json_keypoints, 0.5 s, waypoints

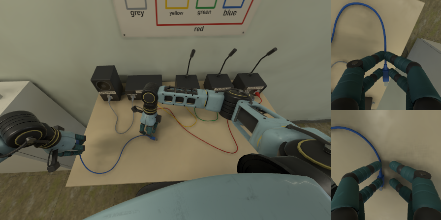R 389 -18 24, -24 20 -95, 74 -60 -31, 12, tips 19 -15 131, 19 14 131, -19 14 130, -19 -14 130. L 367 269 100, 11 2 -99, 0 100 2, 0, tips 18 2 130, 19 -7 131, -19 -11 130, -19 11 131. Base. Head -17 55. Camera 122 -20 581, 55 -17 -82, -29 -96 0
{"right": {"points": [418.4, -41.6, 138.4, 377.2, -8.5, 29.5, 401.2, -27.8, 19.4], "thumb": [18.5, -14.5, 131.0], "index": [18.6, 14.1, 130.9], "middle": [-18.6, 14.1, 130.4], "ring": [-18.6, -13.8, 130.4]}, "left": {"points": [353.8, 266.7, 219.1, 367.3, 278.6, 100.0, 367.3, 258.6, 99.7], "thumb": [18.2, 2.1, 130.0], "index": [18.6, -6.8, 131.2], "middle": [-18.6, -11.2, 130.2], "ring": [-18.6, 10.9, 130.6]}, "base": [0.0, 0.0, 0.000], "head": [-0.298, 0.961]}

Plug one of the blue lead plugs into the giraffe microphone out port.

{"right": {"points": [406.8, -31.7, 136.6, 365.7, 1.6, 27.5, 391.5, -19.1, 17.0], "thumb": [18.5, -15.3, 131.8], "index": [18.6, 15.5, 131.9], "middle": [-18.6, 15.3, 130.6], "ring": [-18.6, -14.9, 130.7]}, "left": {"points": [353.8, 266.8, 219.1, 367.3, 278.7, 100.0, 367.3, 258.7, 99.7], "thumb": [18.5, -25.9, 109.7], "index": [18.6, 34.7, 95.4], "middle": [-18.6, 29.0, 99.5], "ring": [-18.6, -29.6, 98.9]}, "base": [0.1, 0.0, 0.000]}
